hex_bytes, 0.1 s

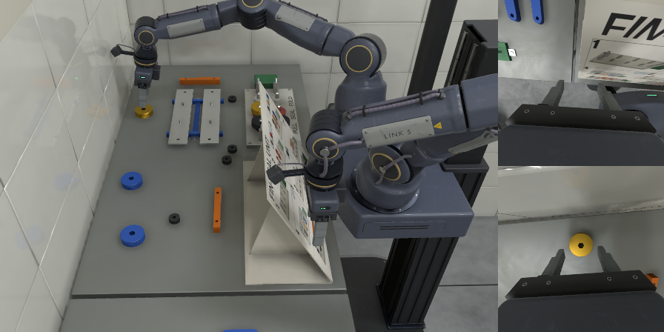R -327 837 1303, -17 99 0, -2 0 100, 64. L 134 716 653, 0 100 0, -3 0 100, 65. Base. Camera 1759, 0 65 76, 100 0 0

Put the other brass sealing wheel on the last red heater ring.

8197FF82C8008138015B480080080080080080069D800800800
